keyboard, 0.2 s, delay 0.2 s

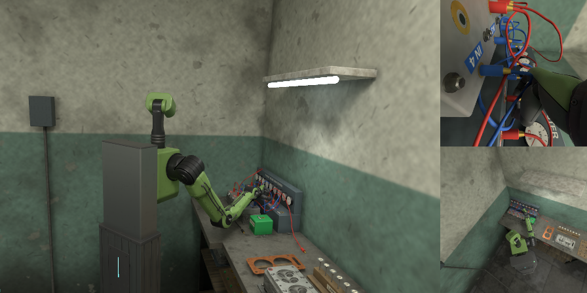R 342 590 1700, 84 48 23, -11 -28 95, 0, tips 11 37 105, 18 58 108, 6 45 63, -10 43 56. Base. Camera 1513, 1 16 99, 100 -5 0

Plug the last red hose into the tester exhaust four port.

> s1 i1
